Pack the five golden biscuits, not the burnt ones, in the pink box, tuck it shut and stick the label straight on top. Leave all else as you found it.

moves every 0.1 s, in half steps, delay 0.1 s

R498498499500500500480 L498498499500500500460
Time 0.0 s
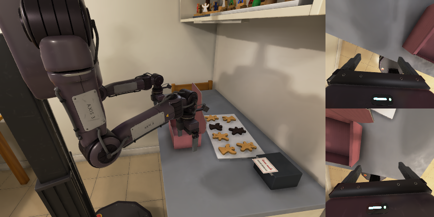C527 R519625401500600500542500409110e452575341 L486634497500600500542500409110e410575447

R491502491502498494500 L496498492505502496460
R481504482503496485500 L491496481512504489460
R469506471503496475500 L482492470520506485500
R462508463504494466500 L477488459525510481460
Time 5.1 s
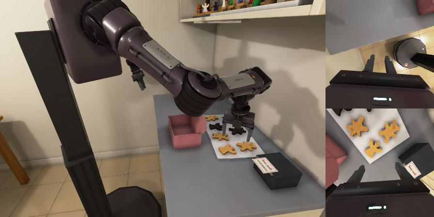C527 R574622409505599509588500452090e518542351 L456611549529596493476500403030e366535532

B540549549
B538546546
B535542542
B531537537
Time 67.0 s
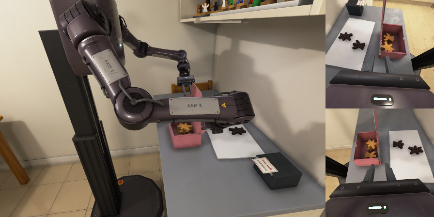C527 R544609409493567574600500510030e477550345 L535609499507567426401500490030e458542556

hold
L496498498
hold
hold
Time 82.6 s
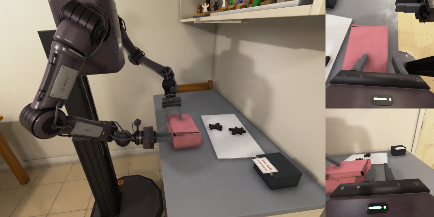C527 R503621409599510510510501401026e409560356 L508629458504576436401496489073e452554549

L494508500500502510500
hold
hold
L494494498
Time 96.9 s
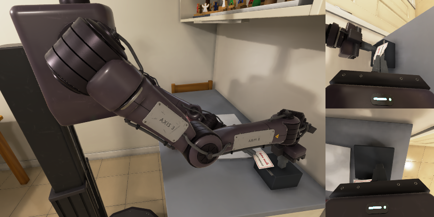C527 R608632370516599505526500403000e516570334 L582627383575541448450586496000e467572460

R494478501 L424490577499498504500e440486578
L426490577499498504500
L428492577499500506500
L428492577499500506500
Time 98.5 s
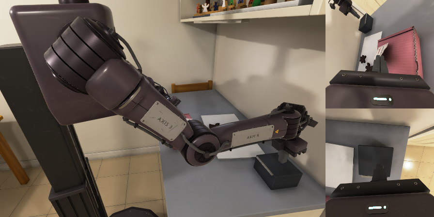C527 R607628371516599504526500403000e515570334 L520623453566556450431572491000e415534501

L481500520
hold
hold
hold
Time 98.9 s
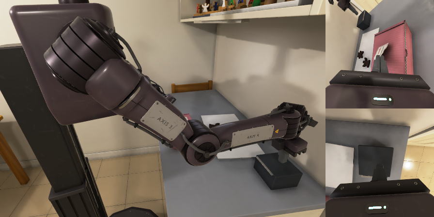C527 R607628371516599504526500403000e516570334 L516624458565557450430571490000e414533501

hold
hold
L499498496
hold
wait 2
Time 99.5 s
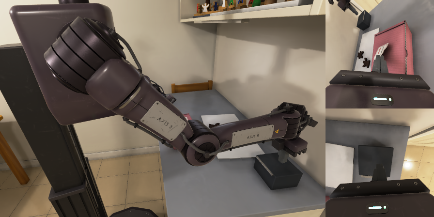C527 R607628371516599504526500403000e516570334 L517624457565557450430571490000e414533501

L497506497500500508500
L497512497498500516500
L497516497497500522500
L497518497495500528500
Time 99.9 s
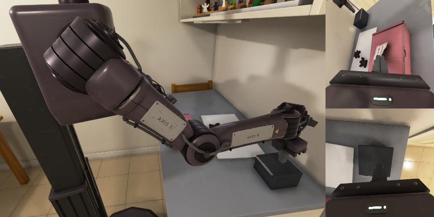C527 R607628371516599504526500403000e516570334 L516626457560562449425565489000e415533501

L497516497497500532500
L497510497496500534500e537514501
R499498496 L496504499497500532500
L496502499497502532500
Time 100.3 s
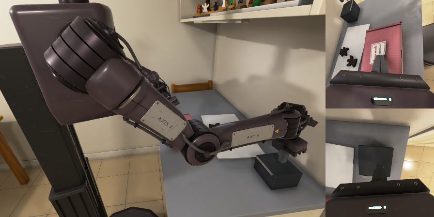C527 R608628371516599504526500403000e516570334 L516629457542574447410542487000e422537501

L497502497497502530500
L500502498496500526500
L499506498498500518500
R496498499500500500522 L499506498499500512513
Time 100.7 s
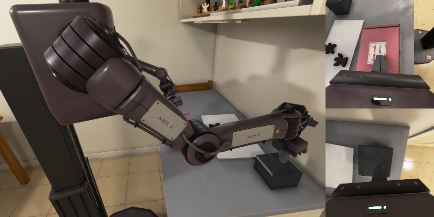C527 R608628371516599504526500403000e516570334 L516630457527579444404523486000e430540500

hold
R499500498
hold
L499500496
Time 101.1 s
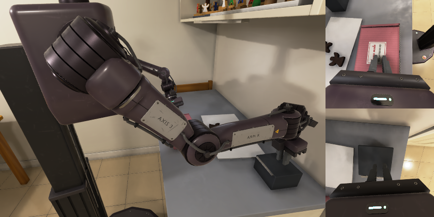C527 R608628371516599504526500403022e516570334 L516631457525579444403521486013e431541500

hold
hold
hold
L495484497500500500511
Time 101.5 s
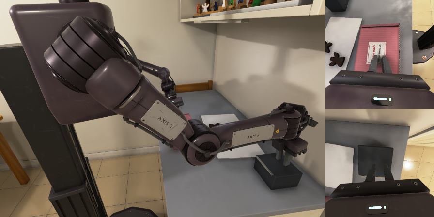C527 R608628371516599504526500403022e516570334 L516631457525579444403521486013e431541500

L490468498
L488462497500500510500
L491468496497500520500
L514486491497500522500
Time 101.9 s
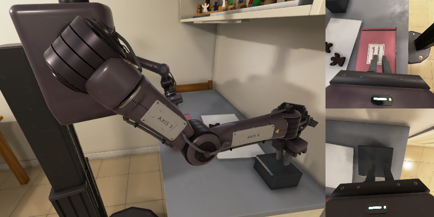C527 R607628371516599504526500403022e516570334 L514624457519580444402513486013e431539501

L536504488497500522500
L528522488
R499498498 L508534494499500504500
L497534497
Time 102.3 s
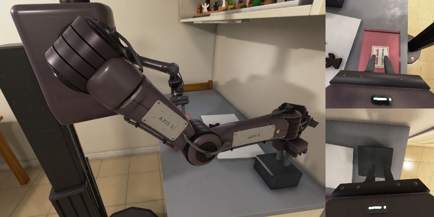C527 R608629371516599504526500403022e516570334 L519629455511581442401503486024e442544498

L494526499
L496516499
L499502498
L499488494
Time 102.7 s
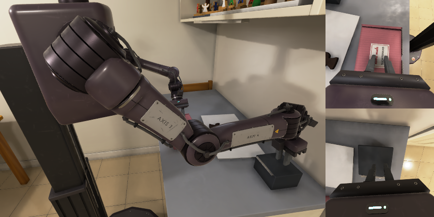C527 R607628371516599504526500403022e515570334 L519632455511580442401503486024e443545497

L499472485
L504472466
L504488450
L504504458
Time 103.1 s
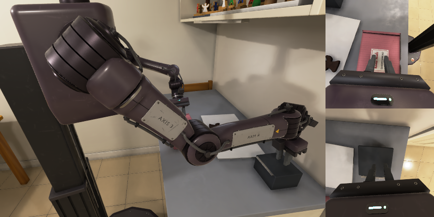C527 R608628371516599504526500403022e516570334 L520628450511581442401503486024e442545497

L503516478
L499522494
L499520498
L497510497
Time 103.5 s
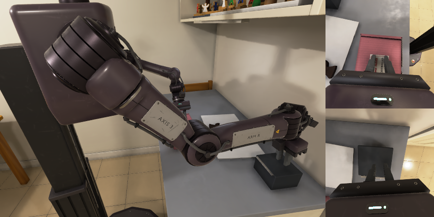C527 R608628371516599504526500403022e516570334 L520632446511581442401503485024e444547496

L497504497
hold
hold
L497480497
L496456501502502500536
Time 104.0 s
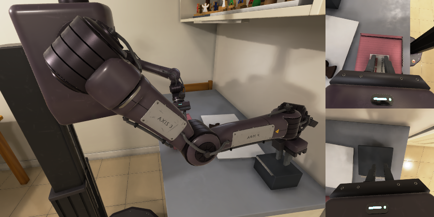C527 R608628371516599504526500403022e516570334 L520632446511581442401503485024e443547496

L495446521
L491448545500500500500
L487456571
L485464589
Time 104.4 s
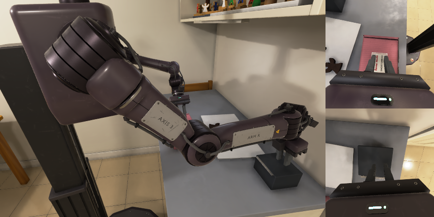C527 R608628371516599504526500403022e516570334 L520622452511581443401503486024e441543498

L486468593
L486470587e505466512
L489476565e510468509
L492482543e511478505
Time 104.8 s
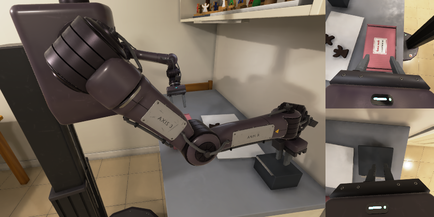C527 R608628371516599504526500403022e516570334 L516614474511581442401503486060e439534502

L493492519e512488503
L497498505e512496501
L499498498e511504498
hold
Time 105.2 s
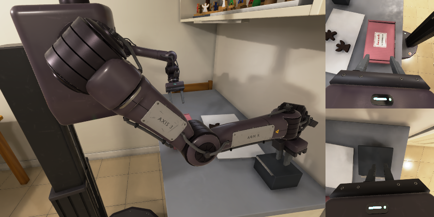C527 R608628371516599504526500403022e516570334 L516613478511581442401503486060e439532502

hold
hold
hold
hold
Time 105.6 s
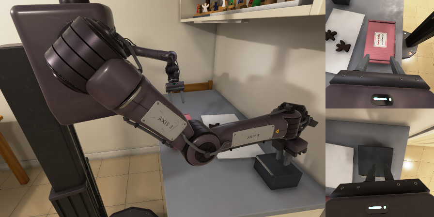C527 R608628371516599504526500403022e516570334 L516613478511581442401503486060e439532502

hold
hold
hold
hold
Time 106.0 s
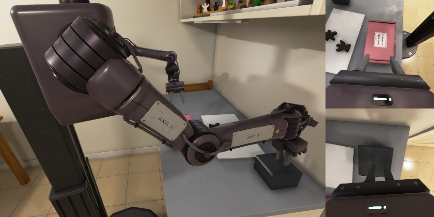C527 R608628371516599504526500403022e516570334 L516613478511581442401503486060e439532502

done
